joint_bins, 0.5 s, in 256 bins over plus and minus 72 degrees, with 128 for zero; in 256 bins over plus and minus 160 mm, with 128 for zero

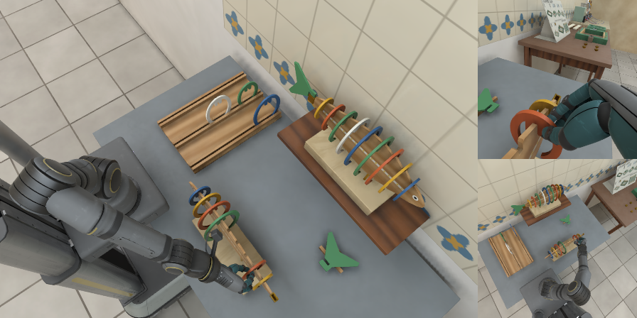R joints -44 -22 -118 128 135 6 -114, 242 -415 199, 59 -2 -80, -2 -100 1, 2, tips 13 31 104, 17 46 105, 3 47 105. Torso joints 584. Base. Camera 152 -506 1145, 25 35 -90, 80 -60 -1

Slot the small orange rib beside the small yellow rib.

126 128 126 128 129 129 128 19 127 122 129 128 132 129 128 131 129 128 128 128 128
